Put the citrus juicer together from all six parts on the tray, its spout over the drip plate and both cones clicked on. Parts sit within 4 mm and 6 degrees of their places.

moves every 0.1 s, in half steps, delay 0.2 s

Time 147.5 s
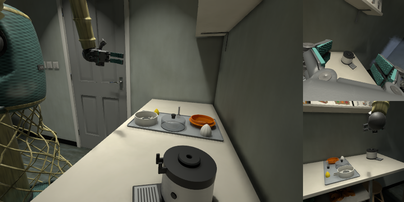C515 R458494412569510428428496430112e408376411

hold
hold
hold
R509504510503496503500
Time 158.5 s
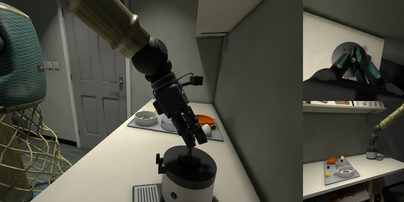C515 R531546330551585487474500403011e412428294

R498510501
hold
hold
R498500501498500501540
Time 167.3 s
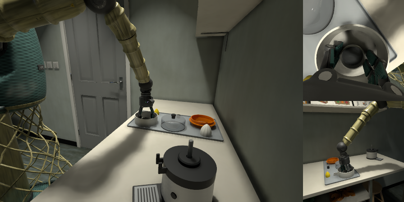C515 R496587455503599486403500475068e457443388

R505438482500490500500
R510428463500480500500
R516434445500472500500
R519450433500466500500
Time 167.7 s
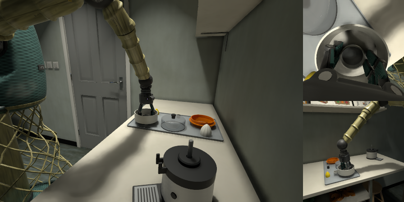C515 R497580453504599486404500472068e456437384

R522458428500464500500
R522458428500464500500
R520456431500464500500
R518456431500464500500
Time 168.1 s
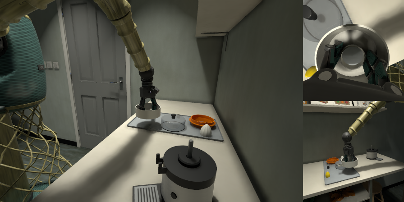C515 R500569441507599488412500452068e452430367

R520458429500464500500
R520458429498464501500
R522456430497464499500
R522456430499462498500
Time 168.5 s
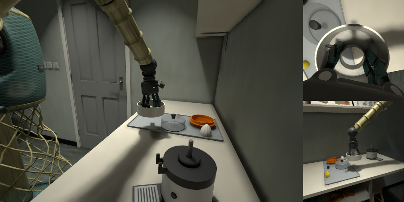C515 R505558423510599491431500427068e447427349

R520458431500462500500
R518458429500464500500
R520458429500464500500
R520456431500464500500
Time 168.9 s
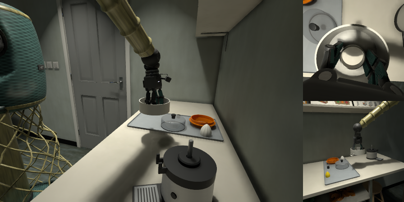C515 R509549408512599494455500411068e439426332

R520456431498464501500
R520456431497464499500
R520458431499464498500
R520458431500464500500
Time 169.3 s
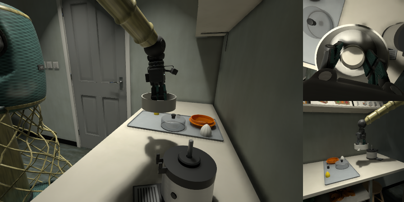C515 R514540392513599498482500402068e431427316

R518460429498464501500
R520460431498462501500
R518464431500462500500
R520474431499464498500
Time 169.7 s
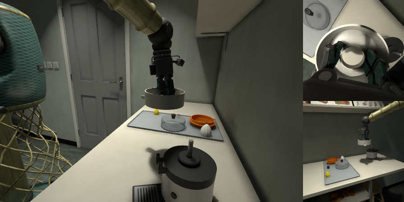C515 R518531376513599501510500400068e423431304

R520488429499464498500
R520498431498464501500
R520510431498464501500
R520520431499464498500
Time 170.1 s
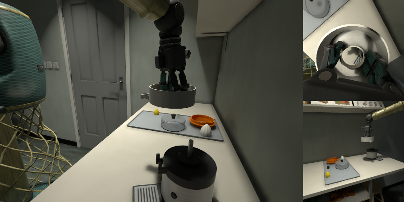C515 R522525360512599505538500407068e417436295

R518532431499464498500
R518542431499464498500
R518542438499466498500
R515538447497472499500
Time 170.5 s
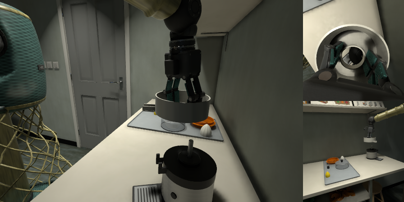C515 R527530344510599508562500422068e415443290

R510526463497480499500
R504516480500488500500
R501506491500494500500
hold
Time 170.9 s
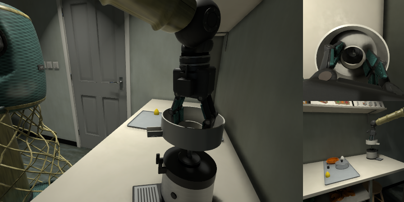C515 R530539332508599510578500437068e415449288

hold
hold
hold
hold
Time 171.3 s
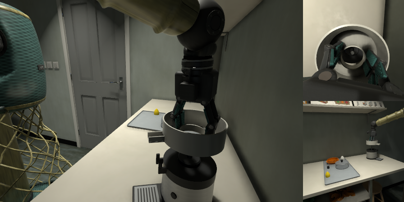C515 R530540331508599510579500439068e415450288

R498496501
hold
hold
hold
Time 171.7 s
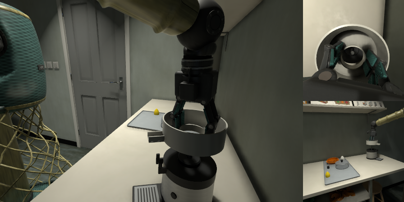C515 R530540331508599510579500439068e415450288

R500510506
R500526506
R499540504
R499548504
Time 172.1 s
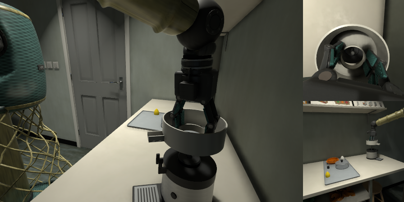C515 R530541331508599510579500439068e416450288

R499546503
R498538501
R498528501
R498520501
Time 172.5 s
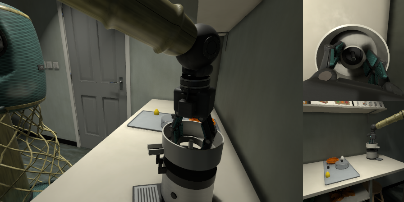C515 R530551332508599510579500439068e418453289

R499518503
R499518503
hold
hold
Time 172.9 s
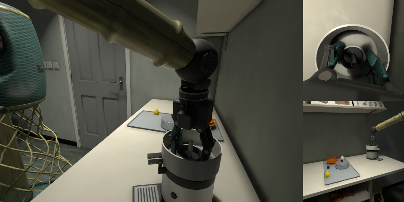C515 R530557332508599510579500439068e419455290

R498498501
hold
R498498501500500500510
hold
hold
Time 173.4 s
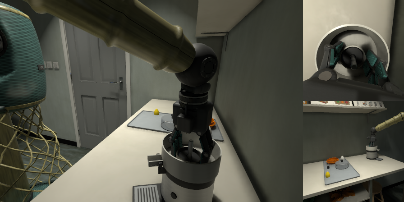C515 R530558332508599510579500439068e420455290

hold
hold
hold
R499482503
R499462503
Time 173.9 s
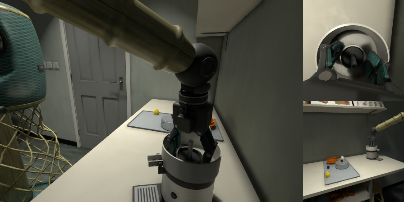C515 R530558332508599510579500439078e419455290

R499438503
R500426506
R513430527502504499500
R527448552505508496460
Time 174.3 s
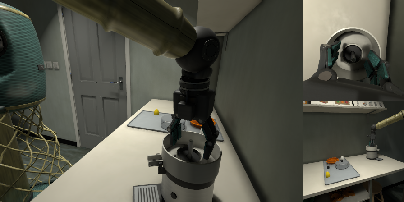C515 R530549332508599510579500439078e418453289

R540474574506512494460
R548496588506516494460
R549504591508518493464
R549506591508516493500
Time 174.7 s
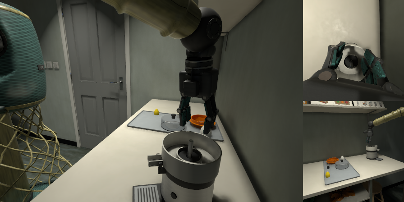C515 R536540342512598513576500435058e421448293

R549508591508516491500
R548510592508516491500
R548512592507518489500
R549514591507518489500
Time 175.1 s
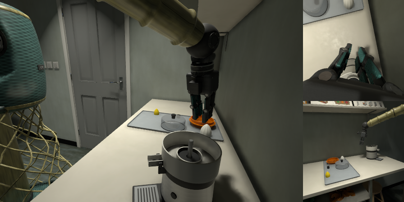C515 R547541361518597516567500425022e432448306

R549516589507516489500
R549520589507516489500
R549520589507516489500
R549522589507516489500
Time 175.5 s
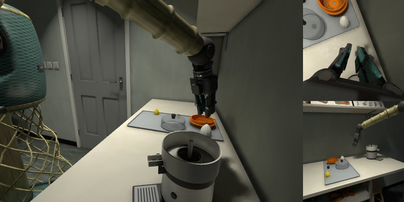C515 R560545383528594519555500417022e441448320

R546526588505516490500
R548526586505516488500
R548528586505516488500
R548530586505516488500
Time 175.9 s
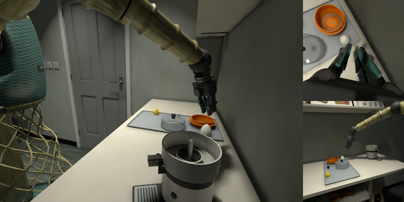C515 R570550400536592519546500411022e450452336

R546534586503516489500
R545534582503516489500
R542532575503516489500
R534528563503514491500
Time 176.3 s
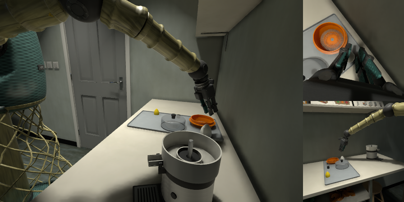C515 R582557421546587517534500406022e458458356

R524520545502508493500
R517512526501504496500
R507506510
R501500502499502498500
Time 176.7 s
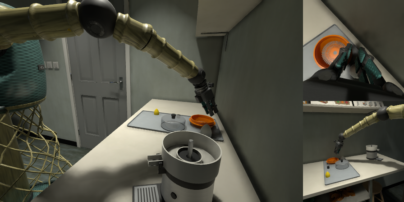C515 R589562433551585514527500404022e461465372

hold
hold
hold
hold
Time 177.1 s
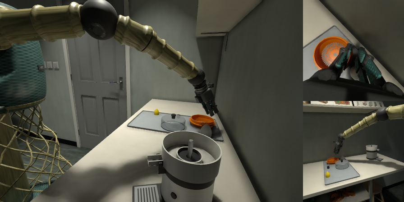C515 R589563434552584514525500403022e461466375

R500500500
R501500497
hold
hold
hold
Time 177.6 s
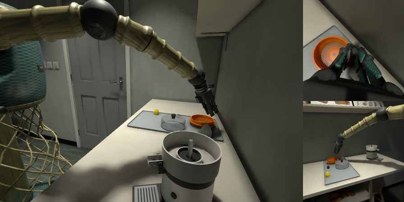C515 R590563434552584514525500403022e461466375

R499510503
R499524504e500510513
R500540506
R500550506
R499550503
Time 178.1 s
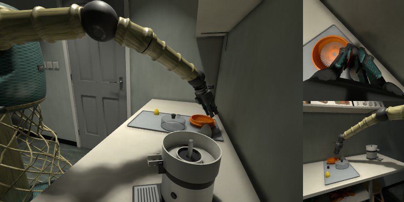C515 R590566434552584514525500403022e462468376

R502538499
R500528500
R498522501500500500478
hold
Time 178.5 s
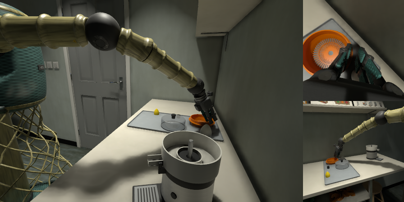C515 R590576435552584514525500403022e462475379

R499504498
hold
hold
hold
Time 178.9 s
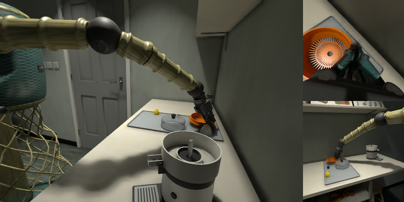C515 R590578435552584514525500403003e462477379

R500484500
R497462499
R493430490
R487410477500502500500
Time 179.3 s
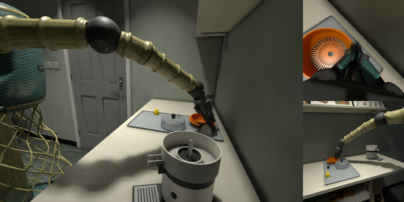C515 R590578435552584514525500403003e462476379

R477410459500506500500
R467424441500508500500
R460442426500508500500e477408440
R455456418499510503500e473418439
